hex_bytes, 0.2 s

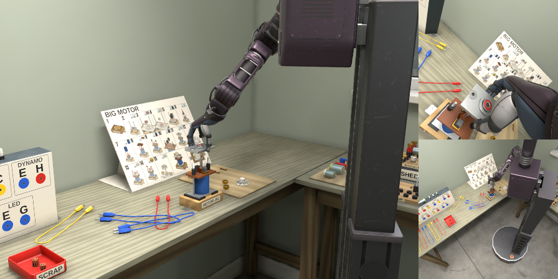R -29 414 1440, 0 100 0, -76 0 65, 51, tips 13 8 104, 20 72 106, 5 72 105, -8 36 47, -18 35 42. Base. Camera 599, 0 26 97, 100 0 0

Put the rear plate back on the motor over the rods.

87078B8388008008008CD800800800800800800800800800800800800800800800800800800
